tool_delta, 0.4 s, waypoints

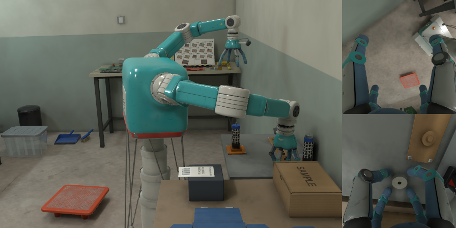R 398 569 1241, 0 100 -1, 77 0 -64, 43, tips 0 -28 123, 29 0 124, 0 29 123, -29 0 123. L 323 288 1961, 0 100 0, 19 0 -98, 126, tips 0 73 123, 73 0 123, 0 -73 123, -73 0 123. Base. Camera 583, -1 28 96, 100 4 0

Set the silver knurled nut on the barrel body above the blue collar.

R501500500500500500491t500503499i496500499m500497499r503500499 L500500500 B500500500
